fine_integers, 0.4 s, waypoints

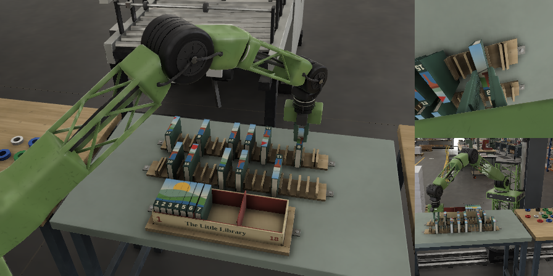R 1074 -84 81, 0 0 -100, 59 -81 0, 18. Base. Camera 199 -758 933, 48 64 -61, 77 -63 -6
107421,-8409,8069,-29883,-9665,27,1839,0,0,0

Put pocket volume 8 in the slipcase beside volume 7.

106844,-8413,16881,-29883,-9663,28,948,-2,4,-1
